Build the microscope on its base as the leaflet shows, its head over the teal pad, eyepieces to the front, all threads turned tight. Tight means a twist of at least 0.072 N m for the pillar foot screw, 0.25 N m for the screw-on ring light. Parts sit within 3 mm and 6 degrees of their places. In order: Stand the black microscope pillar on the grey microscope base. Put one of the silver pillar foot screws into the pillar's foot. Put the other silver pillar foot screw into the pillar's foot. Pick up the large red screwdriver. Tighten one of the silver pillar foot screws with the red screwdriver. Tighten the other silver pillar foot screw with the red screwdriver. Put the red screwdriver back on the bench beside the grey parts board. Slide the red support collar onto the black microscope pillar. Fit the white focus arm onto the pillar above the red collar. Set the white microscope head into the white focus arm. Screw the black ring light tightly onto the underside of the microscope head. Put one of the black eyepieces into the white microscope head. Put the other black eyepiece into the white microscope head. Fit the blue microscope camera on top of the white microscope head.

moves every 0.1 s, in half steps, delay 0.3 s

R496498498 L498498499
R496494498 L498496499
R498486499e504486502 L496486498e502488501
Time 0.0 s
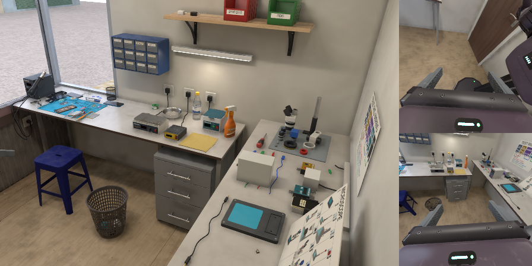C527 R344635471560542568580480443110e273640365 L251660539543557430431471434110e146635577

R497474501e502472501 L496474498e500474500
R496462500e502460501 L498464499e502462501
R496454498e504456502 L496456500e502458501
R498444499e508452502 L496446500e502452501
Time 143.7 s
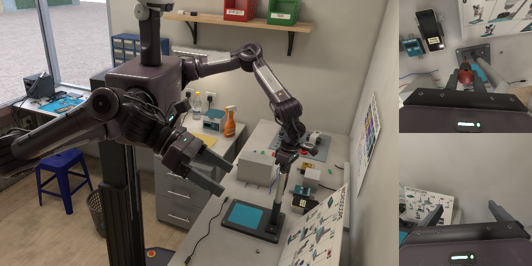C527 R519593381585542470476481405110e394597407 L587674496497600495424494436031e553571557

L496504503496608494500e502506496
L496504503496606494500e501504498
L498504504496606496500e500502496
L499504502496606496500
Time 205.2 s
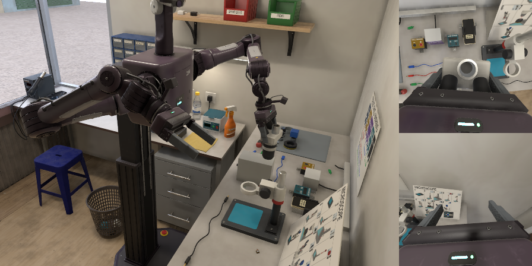C527 R509593412580543459464480409110e387597455 L581652541529594481445500417098e562573626

hold
hold
hold
L477494484e505488476
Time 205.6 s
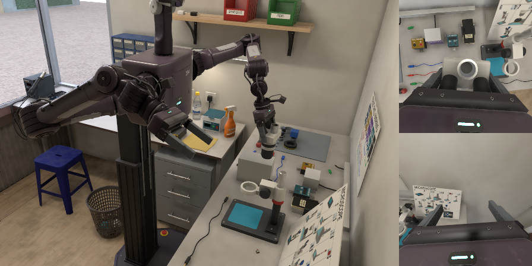C527 R506592412581542459463481409110e387598456 L579651541529594481445500417098e562573626

L453494465498498499500e508470448
L432492448499496497500e512464428
L422490441499494497500e507456410
L420490436498494499500e498452396
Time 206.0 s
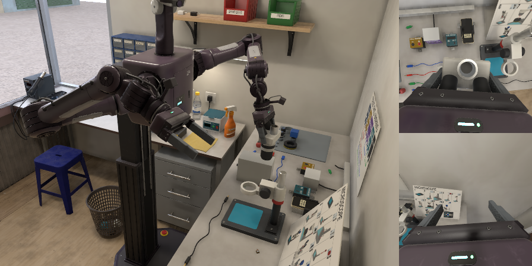C527 R508593412580543459464480409110e387598455 L577652538529594481445500416098e562572624

L422490437498496499500e487448395
L421490438500496500500e482460393
L423490439500494500500e478476393
L425496436498490499500e463472390
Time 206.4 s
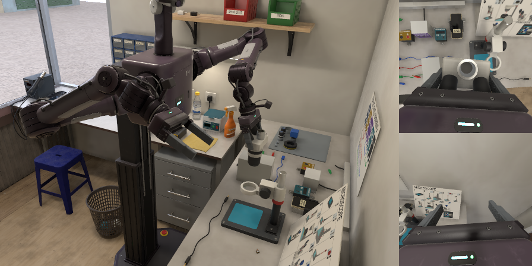C527 R507593412581542459463481409110e387597456 L559652522531593482449500414098e563560599

L432500435498488499500e454474395
L450504448498490499500e457484416
L470506462498490499500e463486439
L487504482e477490466
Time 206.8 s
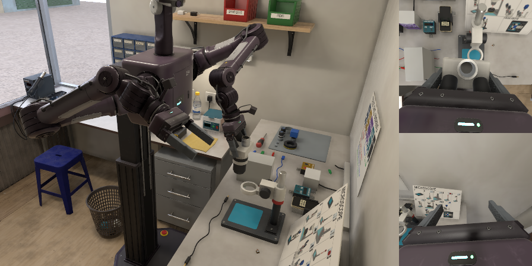C527 R507593412580542459463481409110e387598455 L543652508532594485455501410098e555554574

L496498496498498499500e489496486
Le496498496
hold
hold
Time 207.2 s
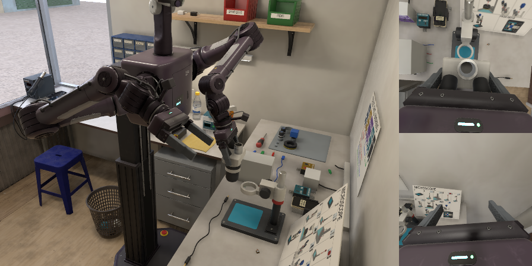C527 R507593412581543459464481409110e387597455 L538655502533593486460500408098e550553566

hold
hold
hold
L499492506
